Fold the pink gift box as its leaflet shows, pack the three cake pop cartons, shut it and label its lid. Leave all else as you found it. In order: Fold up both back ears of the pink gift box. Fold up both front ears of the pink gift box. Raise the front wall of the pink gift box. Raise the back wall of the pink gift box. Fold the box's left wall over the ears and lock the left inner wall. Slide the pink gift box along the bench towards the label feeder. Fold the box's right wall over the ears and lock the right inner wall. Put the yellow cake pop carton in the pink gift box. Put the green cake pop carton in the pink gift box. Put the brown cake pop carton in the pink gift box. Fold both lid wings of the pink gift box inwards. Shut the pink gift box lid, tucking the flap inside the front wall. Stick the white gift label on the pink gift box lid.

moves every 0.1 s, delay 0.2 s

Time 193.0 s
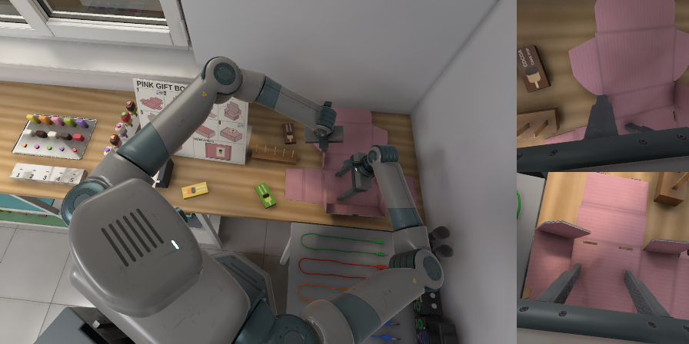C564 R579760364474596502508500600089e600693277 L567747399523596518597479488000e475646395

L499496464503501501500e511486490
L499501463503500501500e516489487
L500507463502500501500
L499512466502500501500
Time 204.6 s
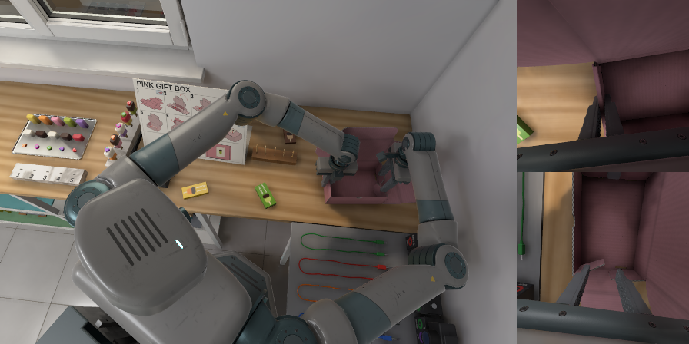C564 R616745362500600499509501600054e605679278 L565755365498600499600502498008e490653381

R501490501501495507500 L498503501
R502481503501494510500 L499503501
R497476503502494512460
R478480498507494516460
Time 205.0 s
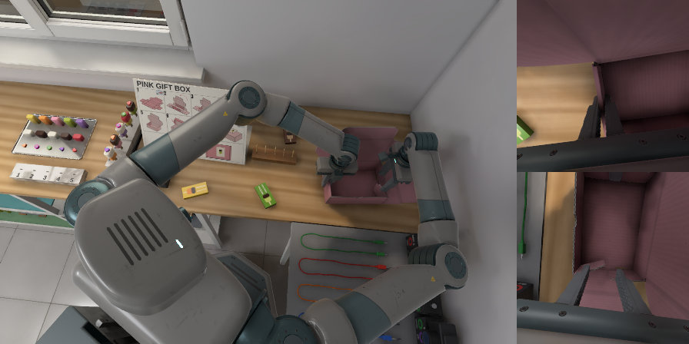C564 R616744362496600499507501600054e605678278 L566755365497600499600503497009e491653381

R457487492512494521460
R443492486516494524486
R437492484517494526500e506527454
R435491483517494526500
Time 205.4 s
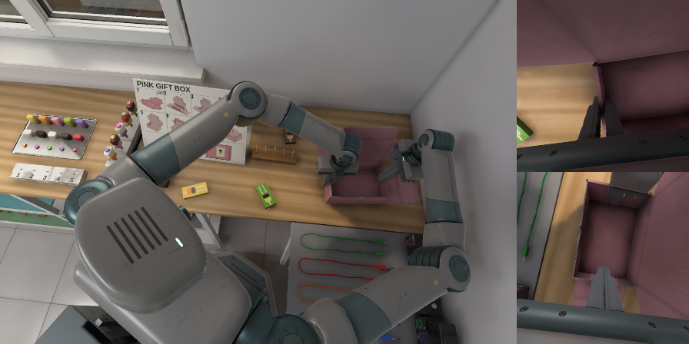C564 R610738362479598506500494600000e607678275 L566755365497600499600503497009e491654381

R434491484517494526500
R434491483517494527500
R436493484517495526500
R443505488512497519500
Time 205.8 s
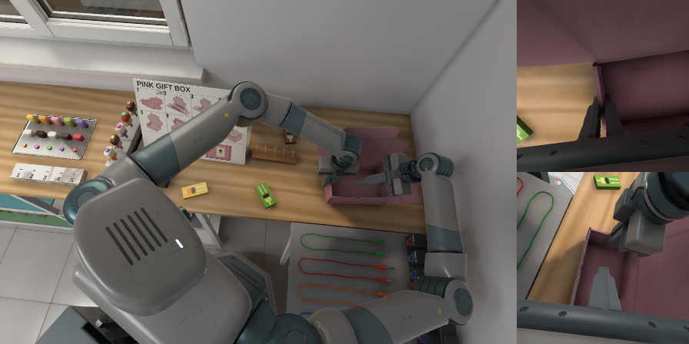C564 R589735357451585522498473596000e608688259 L566755365497600499600503497009e491653380

R453520493
R469527497502499504500
R484526499
R494521499 L495505500
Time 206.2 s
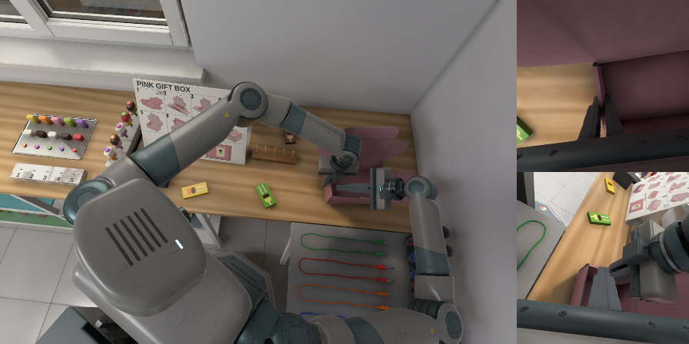C564 R570737354433567532501458591000e605699248 L566755365497600499600503497009e491654380

R498518499 L495506500
R499521499e497505502 L495508500
R499524499 L495510500
R499527499 L494511500
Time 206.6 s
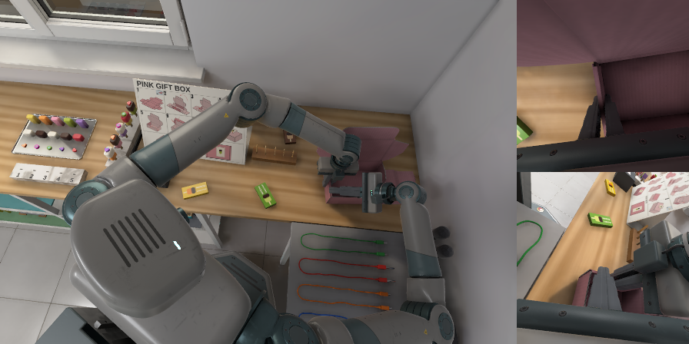C564 R566741354431565533502456590000e603702247 L566755365497600499600503497009e491654380

R499530499 L494513500
R499532499
R499534499 L494512500500501505508
hold
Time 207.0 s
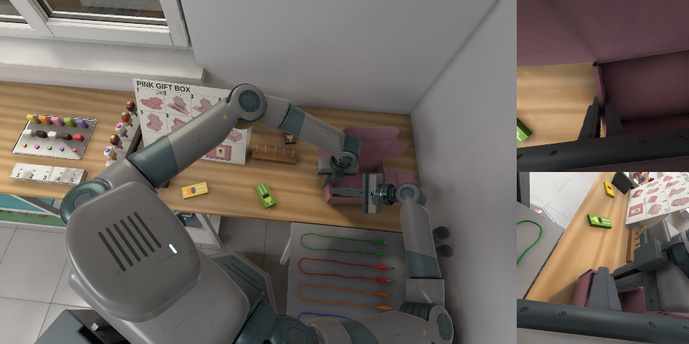C564 R566741354430563534503455589000e603702248 L566755365498600500600502497009e491655380

R497532499
L495508500500500504506
hold
hold
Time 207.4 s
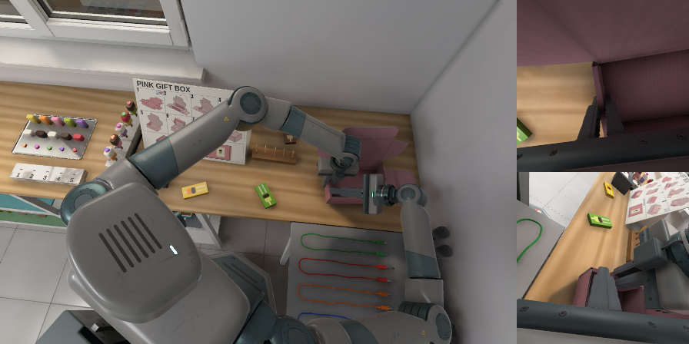C564 R567743354429562534503455589000e602703248 L566756365496600500600504497010e492656379

L495508500500501503510
L495508500500501503505
hold
L499499502500500500500
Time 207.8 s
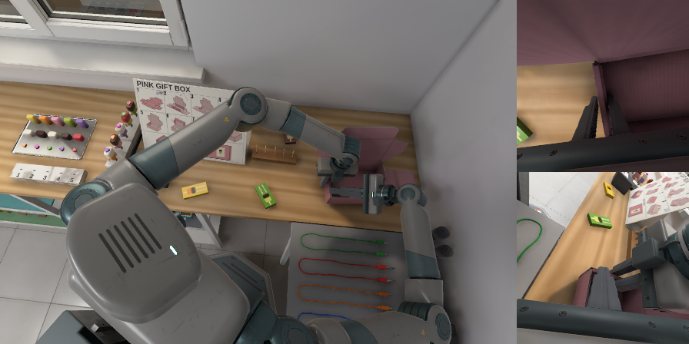C564 R566743354429562534503455589000e602703248 L565758365495600500600505497020e492656379

L498497502500499498500
L499495502500499496500e494490507
R496527499 L499494502500498495500
R496518498 L499495502
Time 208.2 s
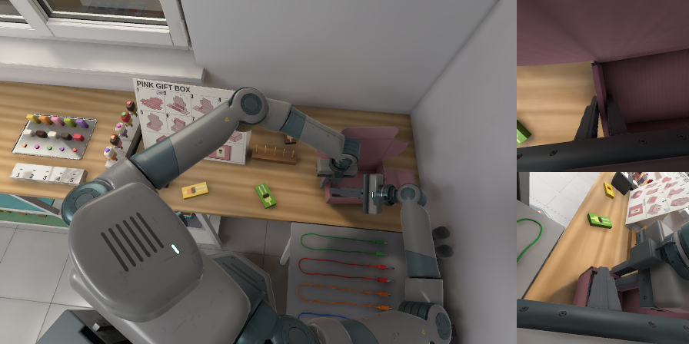C564 R566743354429562534503455589000e602703248 L565758365496600500600504497016e492657379

R497506499
R501492499
R507479499497501495500 L499498501500500500485
R522474501494502492500
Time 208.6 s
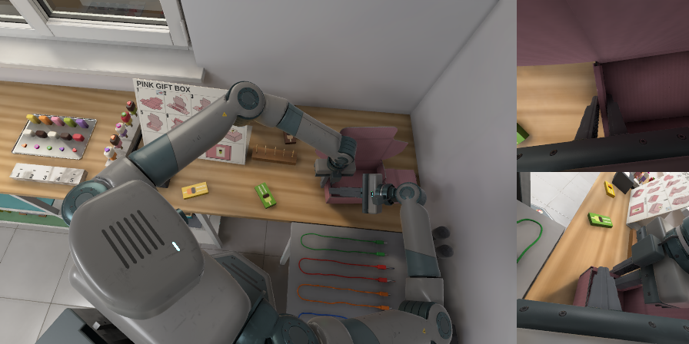C564 R566743354430563532502457590000e602703248 L565757365500600499600500499015e490654382

R538476503490503488500
R549483505486503486500
R554488506484504485500
R555489507483504485500 L499500500
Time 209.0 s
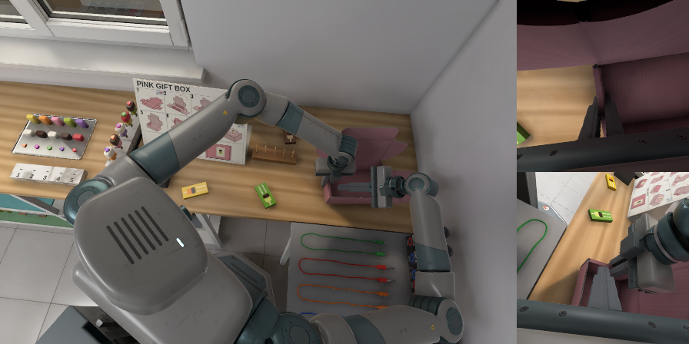C564 R575736354437572528501464593000e605696250 L565756365500600499600500499009e490653382

R552489506483505485500
R533491506484511487500
R513495504485518489500e502482517 L496499499
R497498504486523491500 L485499498
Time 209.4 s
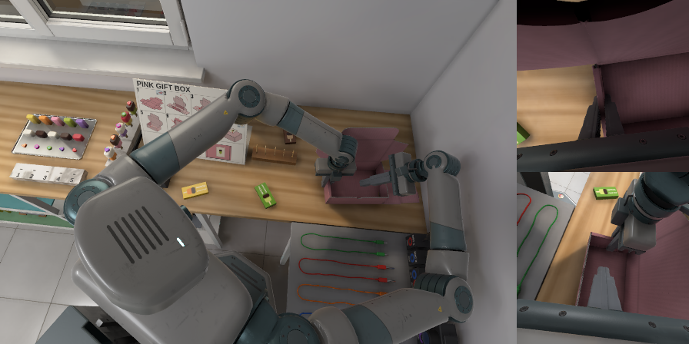C564 R594732356450585515502484599000e608686262 L566757365500600499600500499009e490653382

R491499504487525492500 L471499498
R489499504487526492500 L461499499
R488500505487526492500e497498509 L458499499e476487521
R489500504487525492500e496495517 L457499498
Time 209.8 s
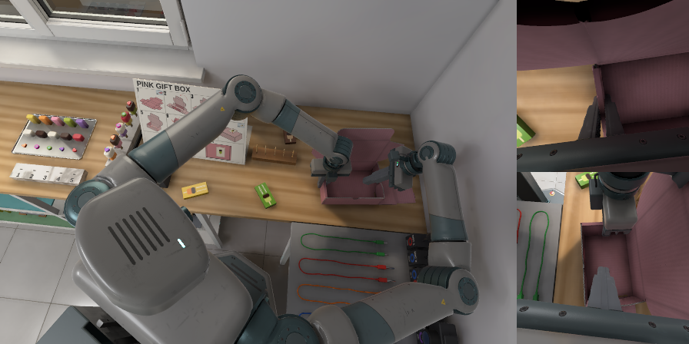C564 R594732358463592511527499596000e609680266 L560757365500600500600500499009e487652385

R489500503486525493500 L457499497
R490498503486525493500 L457499497
R490499503487525493500 L457500497
R498501504491525493500 L457499498
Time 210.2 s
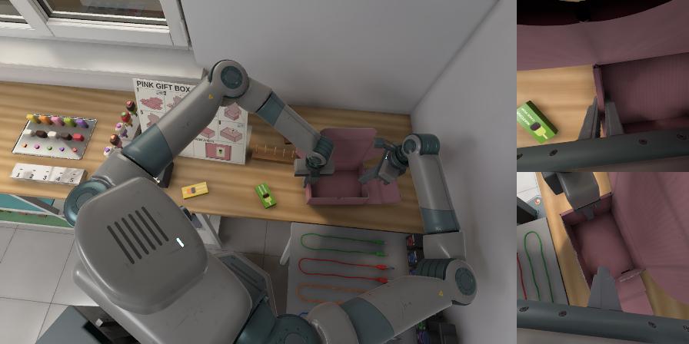C564 R591732359473596506555510583000e608679270 L546756365500600500600500499009e479646392

R506504504494523494500 L460499498
R514507503496523494500 L471499498
R517508504497522494500
R517508504498522494500
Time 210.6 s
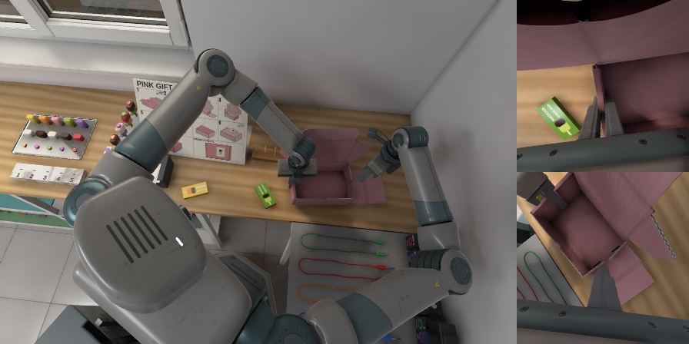C564 R591732361481598501577514562000e607677275 L532756365500600499600500499009e470643398

R517507504498522494500 L498500500500500500521
R517507503498522494500
R516507503498521494500
R516507503498521494500
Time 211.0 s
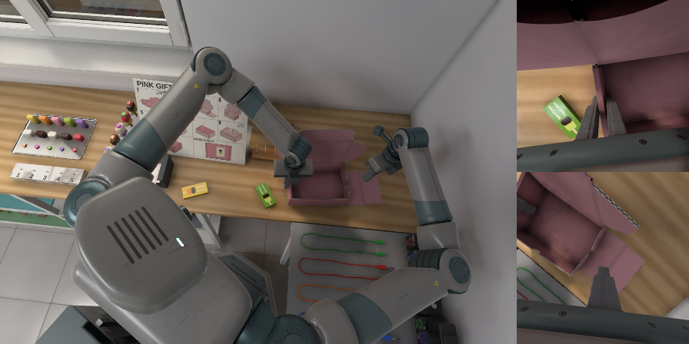C564 R598735362488599502591510539000e606678276 L530756365500600499600500499028e468642399

R517507503498522494500
R517507503498522494500
R518508503498521494500
R523513502499514496500e497499507
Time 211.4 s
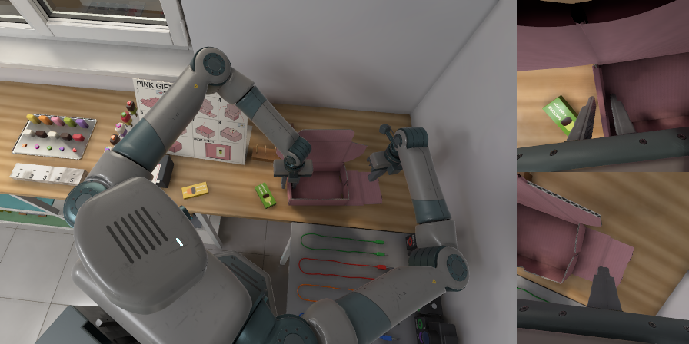C564 R604738363495600501599504515000e606679277 L530757365500600499600500499030e467642400

R529519501e497501506
R533523500500502499500
R534527500
R530535500
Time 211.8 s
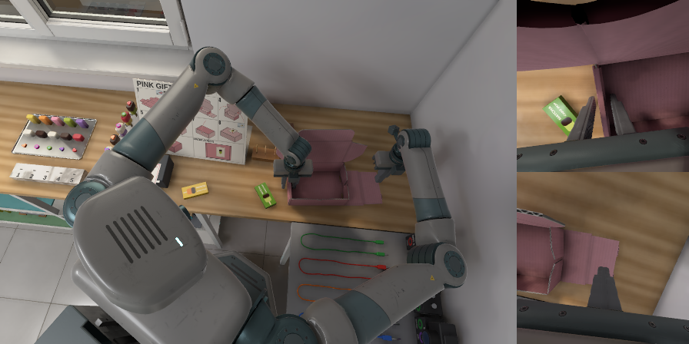C564 R612743364499600500600501499000e605679278 L530756365500600499600500499030e467642400

R524541500
R515532499
R507517499
R501504500
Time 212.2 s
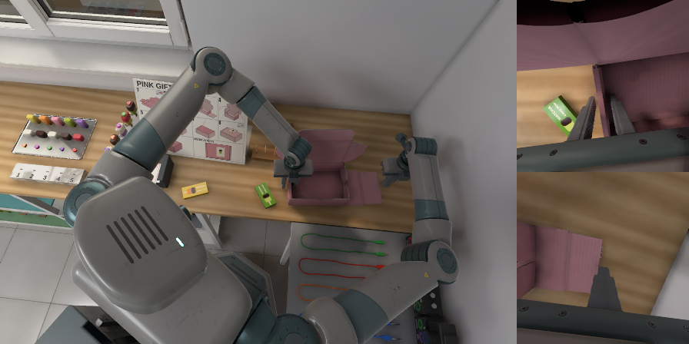C564 R623756363499600500600501499000e603682280 L530757365500600499600500499030e468642400

hold
hold
hold
hold
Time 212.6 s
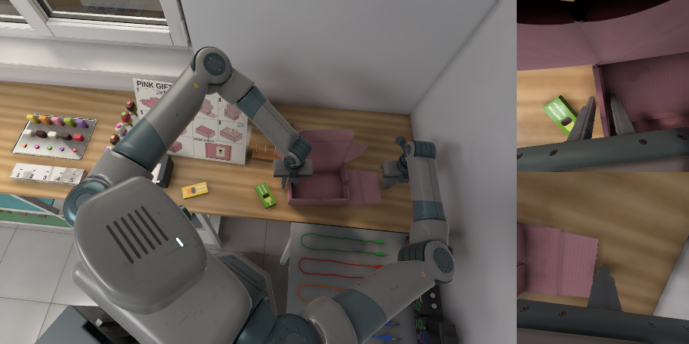C564 R624759363500600500600500499000e602684281 L530757365500600499600500499030e467642400

hold
L498499499
hold
L498498499
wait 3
L498499499500500500470
hold
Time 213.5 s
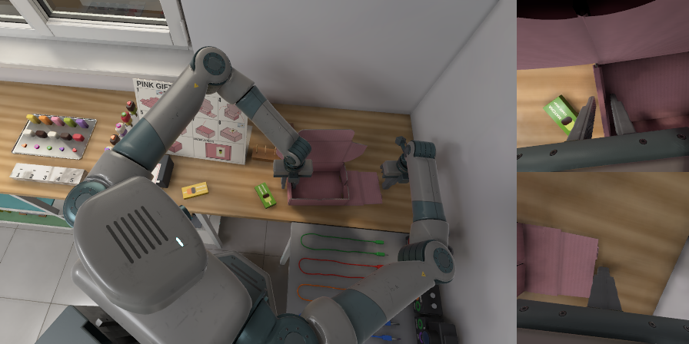C564 R624759363500600500600500499000e602684281 L530756365500600499600500499030e467642400

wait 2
R499499499 L499500500
R498504498500501500500 L499501500
R496509497500502500500 L499502500
R492508498
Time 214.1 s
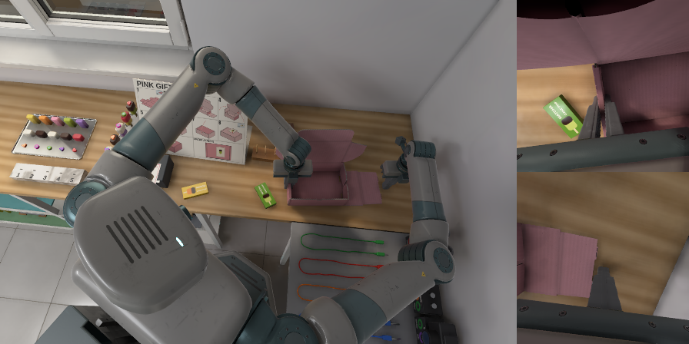C564 R624759363500600500600500499000e602684281 L530756364500600499600500499009e467642400

R490504499
R490500500
R491499500
R493497500500500500500
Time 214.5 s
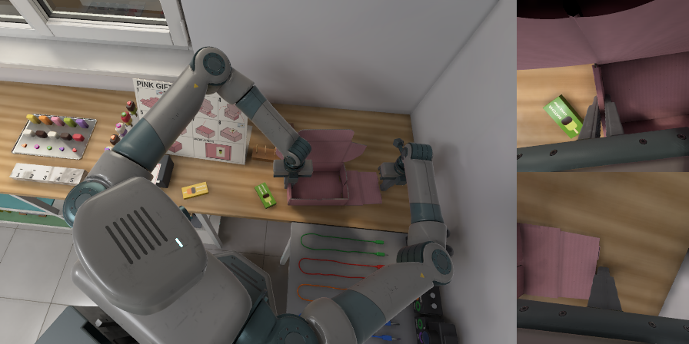C564 R622761363500600500600500497000e602686280 L530756364500600499600500499009e467642400

R494494500
R493487500
R491479500
R488474500
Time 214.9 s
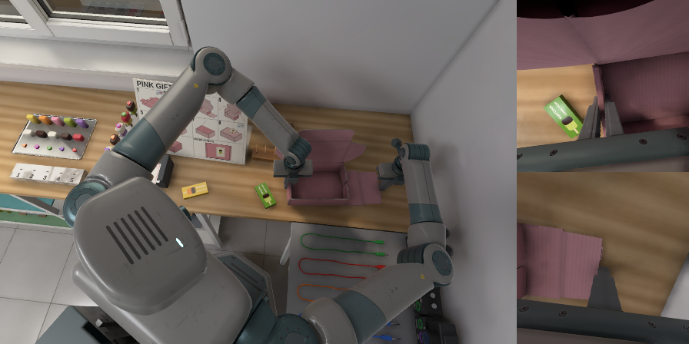C564 R621761363501600500600499497000e602686279 L529756364499600499600501498009e467642400

R484472500
R477472500
R476475500
R496487501
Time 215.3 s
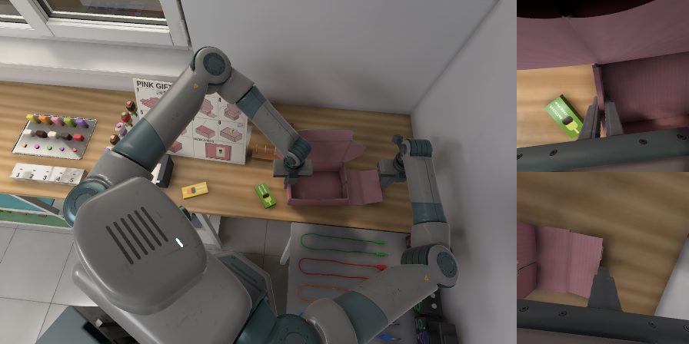C564 R619753363501600500600499497000e603683278 L529756364499600499600501498009e467642400

R519504501e498495508
R528524500
R521536500
R503532499500500503500
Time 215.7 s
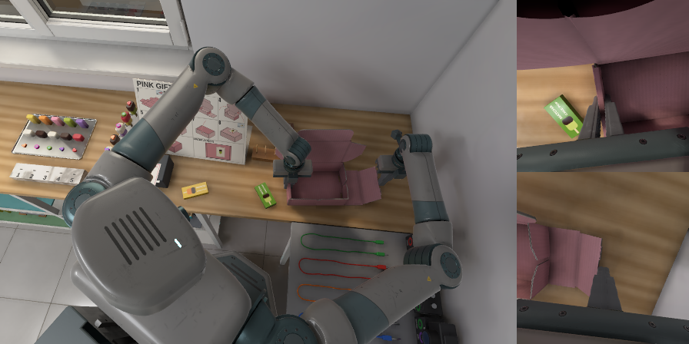C564 R617748363501600500600499497000e604681278 L529756364499600499600501499009e467642400

R489518499500500506500
R480500500501500510500
R478488499500500513510
R477481500500500516500
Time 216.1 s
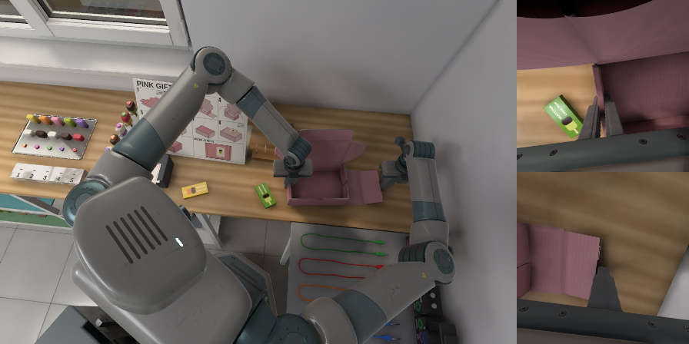C564 R621759363497600500600503497000e602684280 L530756365500600499600500499009e467642400

R475479501500500517524
R477483501500500517500
R479489501500500516516
R488485500500500515500
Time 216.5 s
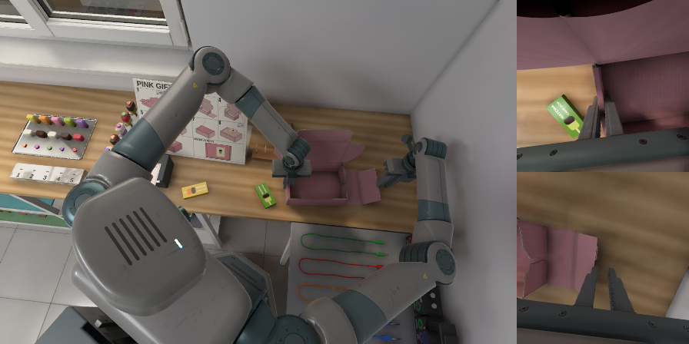C564 R617752362481598501598519497029e602683281 L529756364500600499600500498009e467642400

R487486500500500514521
R483485500500500511500
R477483500500500507500
R468481500
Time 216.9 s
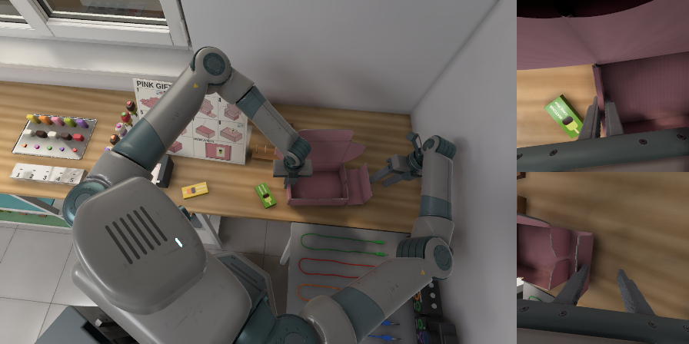C564 R611749363464593501593536497066e601683284 L529756365499600499600501499009e467642400

R460482499
R454486499e503506490
R452492499
R453500499
